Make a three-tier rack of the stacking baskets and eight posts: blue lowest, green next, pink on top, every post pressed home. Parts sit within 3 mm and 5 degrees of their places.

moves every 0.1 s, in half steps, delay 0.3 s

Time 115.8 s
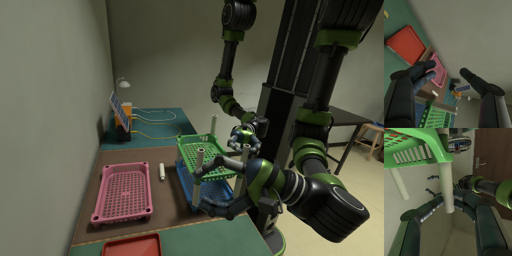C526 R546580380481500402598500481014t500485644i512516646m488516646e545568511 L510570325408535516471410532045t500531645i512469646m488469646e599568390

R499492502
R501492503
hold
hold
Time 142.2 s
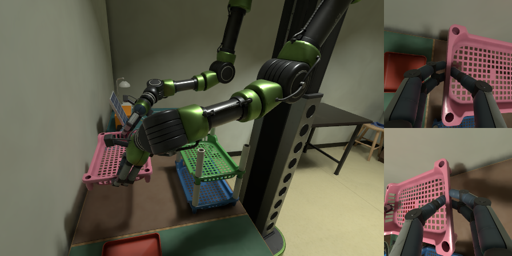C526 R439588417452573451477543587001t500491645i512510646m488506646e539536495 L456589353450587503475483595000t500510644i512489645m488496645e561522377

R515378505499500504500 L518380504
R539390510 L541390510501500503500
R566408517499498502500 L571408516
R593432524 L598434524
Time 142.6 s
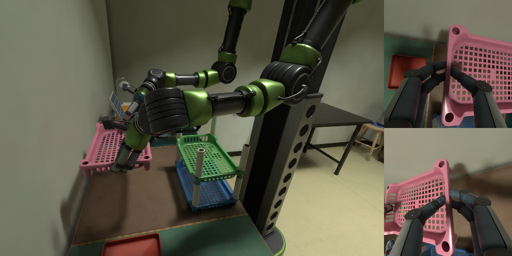C526 R439575417451572451477543587001t500491645i512510646m488506646e542536496 L456576352449586502475483595000t500510644i512489645m488496645e563524379

R611452528 L615454528500500500500
R618472531 L625474531
R623488530498498499500 L627488532
R622498532 L627500532500498500500
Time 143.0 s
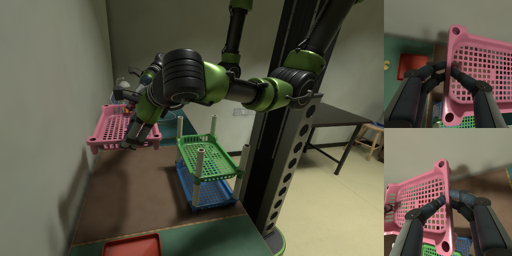C526 R447560419450572451476543587001t500490645i512510646m488506646e549537499 L464561354448586502475483595000t500510644i512489645m488496645e571528382

R623504531 L627504532
R623506531497498501500 L627508532
R623506531 L628508533
R624506533500496500500 L629508532
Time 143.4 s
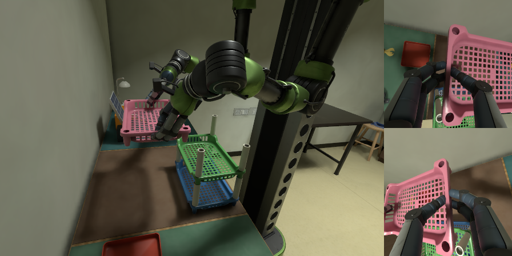C526 R466557424451572451475543587001t500491645i512510646m488506646e565535507 L484558359448585501474483595000t500510644i512489645m488497645e586534390

R624506533 L629508532501500498500
R622508532 L627508532501498498500
R620510532498498499500 L625510531
R605512528 L609514528
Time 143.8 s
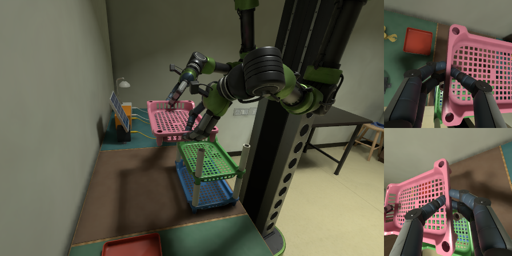C526 R485558429451571450475543587001t500491645i512510646m488506646e580529519 L503559364448585501473483595000t500510644i512489645m488497645e601537401

R585516524 L588516522
R556514515 L558514516500500500500
L531510509
hold
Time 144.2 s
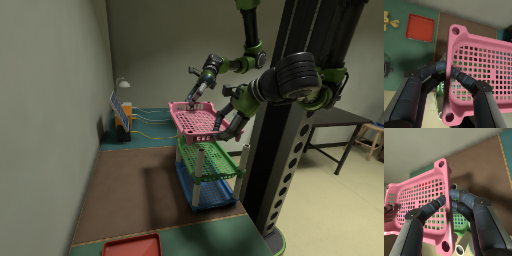C526 R504560433452571449474543586001t500490645i512510646m488506646e588520536 L523560369448586501472483594000t500510644i512489645m488497645e614536414

hold
hold
hold
hold
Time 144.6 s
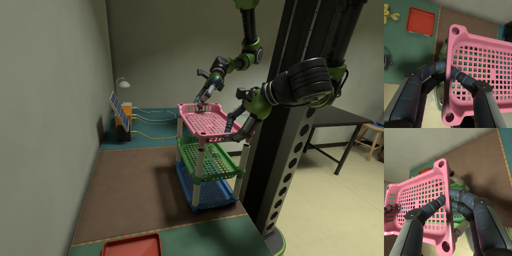C526 R510561436452571449474543586001t500491645i512510646m488506646e587516545 L530562372448585500472483594000t500510644i512489645m488497645e618534420

hold
L500500500
hold
L501502498
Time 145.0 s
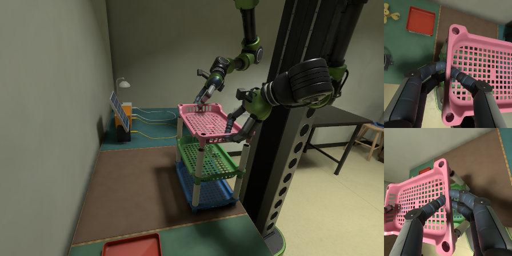C526 R511562435452571449474543586001t500491645i512510646m488506646e587516545 L530562371448586500472483594000t500510644i512489645m488497645e618534420

Lt500479489i500521490m500513493
Ri500481491m500482491
hold
hold
R502502501 L498502499
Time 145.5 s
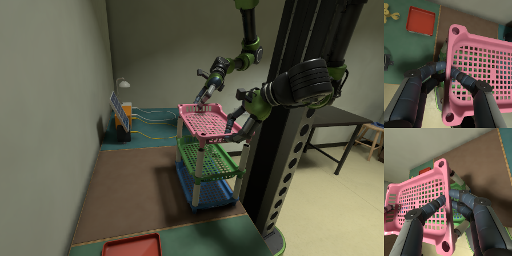C526 R511562435452571449474543586001t500490645i512510646m488506646e586516545 L530563371448586500472483594000t500510644i512489645m488497645e618534420

R500506500 L499506497
R500510500 L499508497
R500510500 L499510497
R500510500 L501510498
R502510501 L500510500
R502512501 L502512501
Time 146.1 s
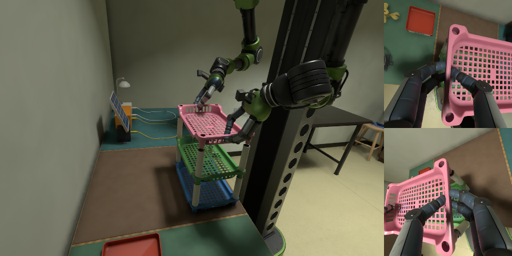C526 R510562435452571449474543586001t500490645i512510646m488506646e586516545 L530563371448586501472483594000t500510644i512489645m488497645e617534419

R502514501 L500514500
R500516500 L501518498
R500518500 L501518498
L503514499
